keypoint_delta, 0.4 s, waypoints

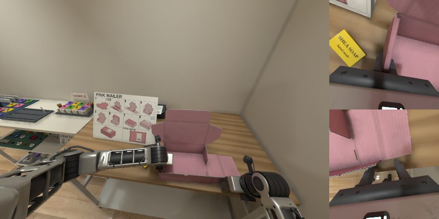R 286 547 203, -5 94 32, 99 7 -7, 55. L -15 554 322, 3 90 43, 100 0 -8, 9. Base. Camera 573, 0 57 82, 100 0 0

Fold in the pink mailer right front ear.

R468489579497508469497508469 L499518497490498506508498504 B500500500
